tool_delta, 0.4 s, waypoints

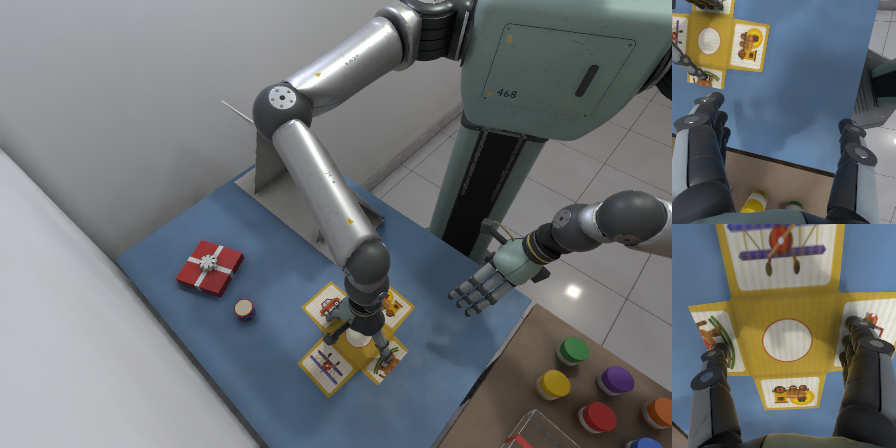R 34 810 298, -2 100 -1, -71 -1 71, 126, tips 0 -76 145, 23 75 146, 0 75 146, -23 76 146. L 277 704 370, -41 91 9, 61 19 77, 126, tips 0 76 145, 23 -74 147, 0 -74 147, -23 -74 147. Base. Camera 826, -2 81 59, 100 3 0

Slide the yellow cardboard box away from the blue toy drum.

R483468495500499494500t500501501i500497501m500496502r500495502 L500500500 B500500500
